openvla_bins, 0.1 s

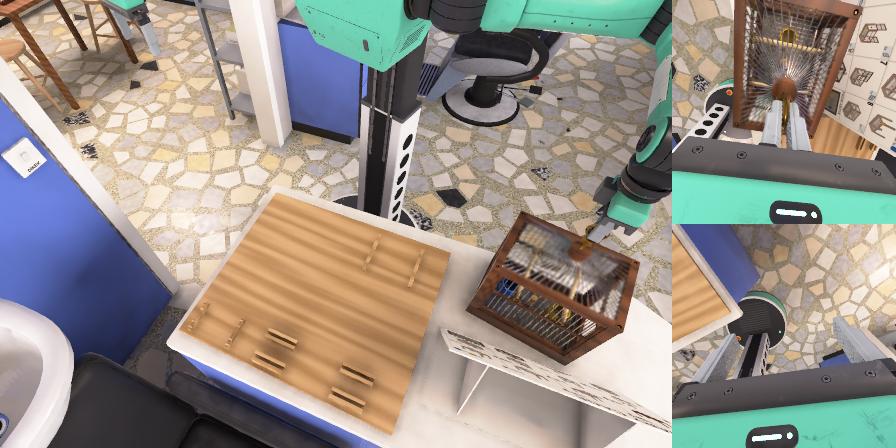R -466 -437 899, 2 58 81, -76 -52 39, 110. L 483 15 694, 2 59 81, -56 68 -48, 6. Base. Camera 930, -2 -59 -81

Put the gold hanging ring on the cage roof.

128 128 128 128 128 128 255 128 129 130 128 128 129 0 128 128 128
